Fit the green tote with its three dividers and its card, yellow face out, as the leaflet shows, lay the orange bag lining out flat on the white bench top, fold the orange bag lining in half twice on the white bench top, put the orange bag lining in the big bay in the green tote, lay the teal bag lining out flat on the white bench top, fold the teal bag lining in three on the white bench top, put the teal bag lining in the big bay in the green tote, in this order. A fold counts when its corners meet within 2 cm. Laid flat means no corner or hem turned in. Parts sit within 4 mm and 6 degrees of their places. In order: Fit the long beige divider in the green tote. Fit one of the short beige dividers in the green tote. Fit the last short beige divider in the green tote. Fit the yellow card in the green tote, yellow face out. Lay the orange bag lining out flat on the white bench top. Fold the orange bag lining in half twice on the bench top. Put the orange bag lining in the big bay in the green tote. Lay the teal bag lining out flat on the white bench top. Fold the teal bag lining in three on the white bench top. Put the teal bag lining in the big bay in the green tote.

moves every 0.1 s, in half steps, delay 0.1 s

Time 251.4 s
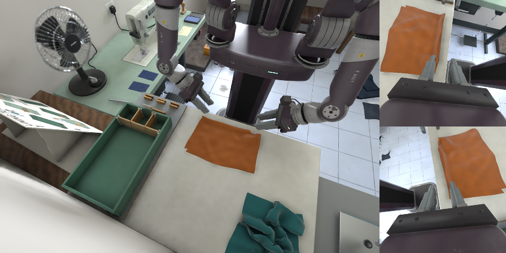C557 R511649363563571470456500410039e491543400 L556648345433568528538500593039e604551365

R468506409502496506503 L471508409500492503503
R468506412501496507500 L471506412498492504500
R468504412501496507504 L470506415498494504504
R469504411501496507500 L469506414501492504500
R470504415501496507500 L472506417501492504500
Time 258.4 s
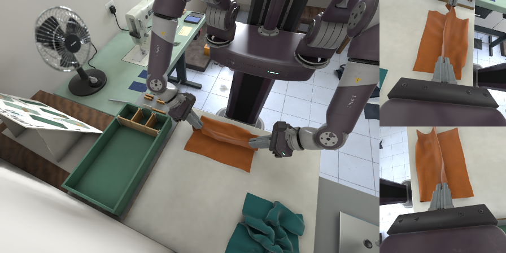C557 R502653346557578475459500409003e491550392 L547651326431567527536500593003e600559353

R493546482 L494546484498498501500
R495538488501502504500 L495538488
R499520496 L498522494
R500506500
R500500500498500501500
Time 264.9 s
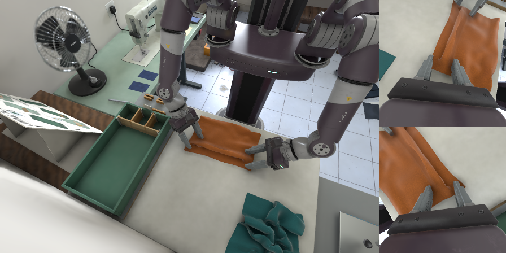C557 R498662337536583458426498433053e494553389 L545661318426567509513502599046e599566351

hold
hold
R499506498
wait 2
R499486498 L500484500
R501464502498500501493 L501464502
R511450517495498497500 L501452504500510500500
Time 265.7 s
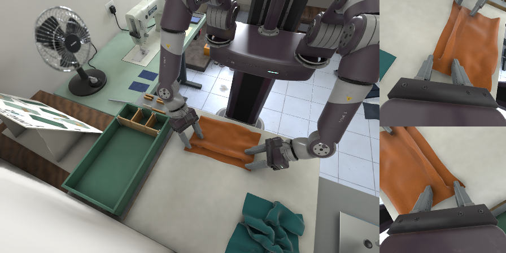C557 R497660337536584458426498433053e495550390 L545659317426567509513502599046e599563352

R521450534492494491489 L505454509500520500500
R529454544490490488500 L508460506502526499500
R532460544490488488500 L507468505503526500500
R520474527 L505480503503516500500
R507490512499496496500
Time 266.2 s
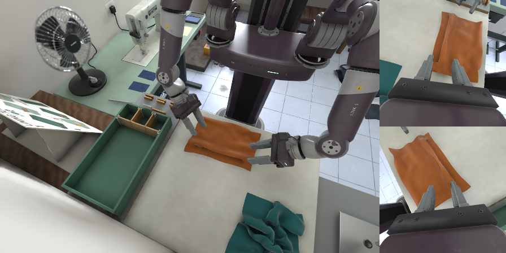C557 R503649345544577454430498429040e496542398 L546649318429567522531501595046e600560351

hold
hold
hold
hold
R512508480499482496506 L478506511500504500503
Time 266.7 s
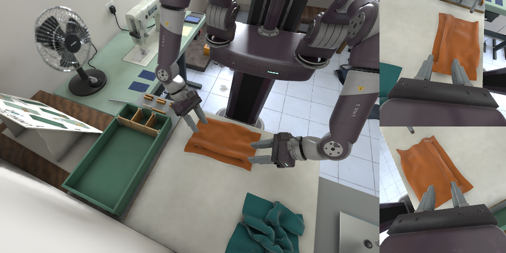C557 R504648346546577455431499428040e496543398 L546648318429567523532501595046e600559351

R521518456496462493511 L454514520500506500506
R523524447496452493500 L441520523502508499500
R521524451496454493500 L444520521502508499500
R517530467498468494500 L462526517
R510536484497484497500 L481532511
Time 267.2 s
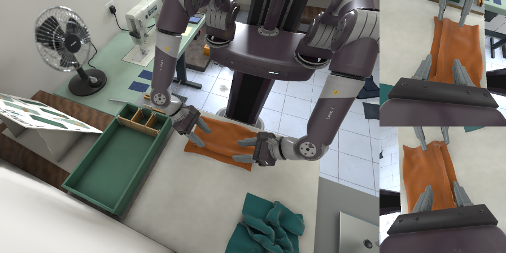C557 R508655334564572473460501408051e493557385 L533654323432567528537499593052e592564350

R506532495499494498500 L495532507
R504524499 L500526503
R500520500 L501522502
R501520502 L501518502
R501512502 L501510502
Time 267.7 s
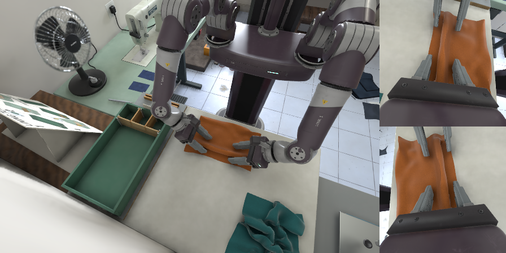C557 R509662333565572475463501407051e492564382 L532661324431567528537500593052e590569349

L501504502500500500500
hold
hold
R502506506500500500509 L502504506500500500508
R503506510500500500517 L505504509500500500516
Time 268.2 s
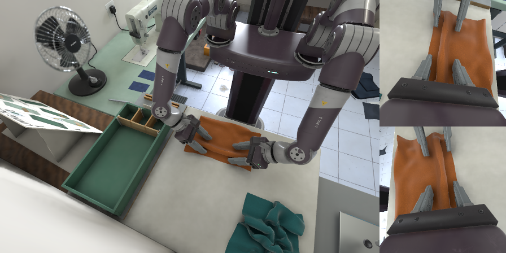C557 R509662333565571474463500407059e492564382 L532661324431567528537500593059e590570348

R505506512 L505504512
R506506510501500502509 L505504512499500498509
R506506513 L506504513
R505506512501500502508 L506504513499502498508
R506506513 L504504515500502500500
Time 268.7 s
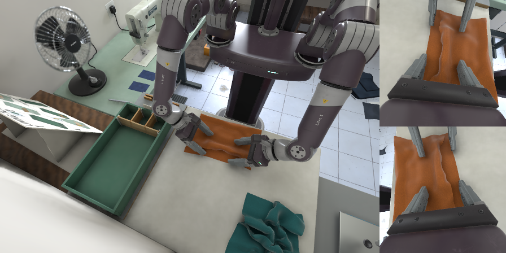C557 R510661335565571474462500407084e492563383 L533661326431567528537500593084e591569350

R507506512501500502507 L504504515500500500507
R506506513 L505504512
R506506510 L505504512
hold
hold
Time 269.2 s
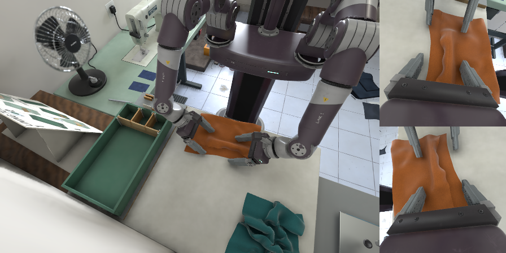C557 R510661337565572474462500407090e492562383 L534661328431567528537500593090e591568350

hold
R502506506500500500500
Re499498493 L501502504496502501500
L502500506490502503500
L505498509487502503484
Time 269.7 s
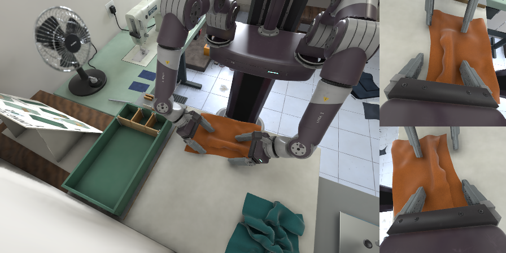C557 R510661337565571473462500407090e492561383 L534661328430566526537503593090e592567351

L507500515488500502500
L508502519493500501472
L507502520496500501500
L504502515
L503504510504502499500
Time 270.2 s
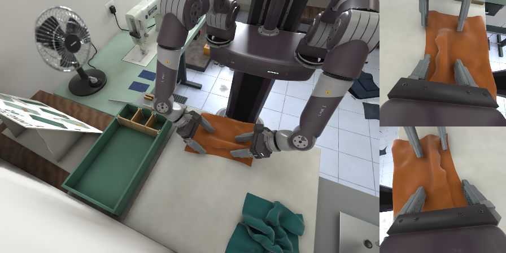C557 R510661337565571473462500407090e492561383 L536660331429567522537508593060e593565354

L501506504510502497500
R503506503 L501508502513500494500
L501508502510500494500
hold
L501506504502500499500
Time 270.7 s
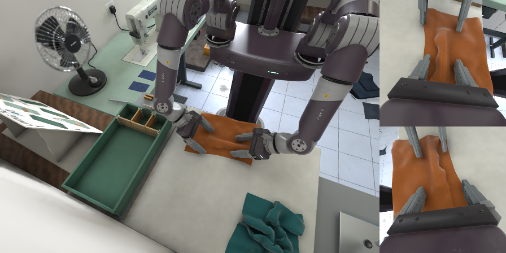C557 R510661337565571473462500407090e492561383 L536661331431567528538499593060e592566352

hold
hold
L502506506500500497508
L503506510500500497516
L505506512
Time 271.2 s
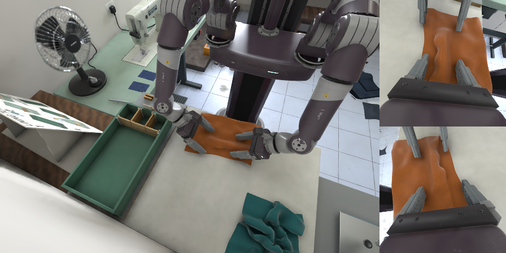C557 R510661337565571473462500407090e492562383 L536661332431567528537500593076e592566352

L505506512502500499508
L504506515
L504506515502500499507
L506506516
L506506513
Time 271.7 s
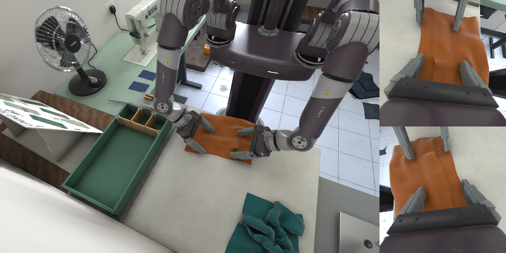C557 R510661337565571473462500407090e492562383 L537661334430566528537500593091e592565353

hold
hold
hold
R503506500501500502494 L500506503500502497492
R500506497501500502490 L500506500500502497490
R499506496 L499504496500500497493
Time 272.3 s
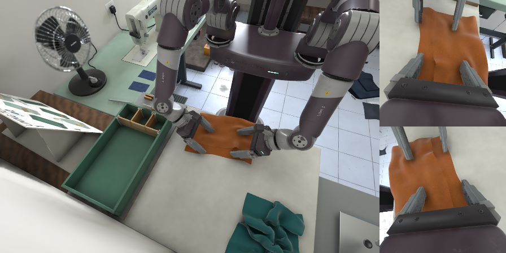C557 R511661337565571473462500407081e492562383 L537661335431567528537500593081e592565353

R498506494501498502492 L498506494500500500490
R499506493 L496506493
R499506493501500502494 L496506493500500497490
R498506491 L498506491500500497500
R499506493 L498506494
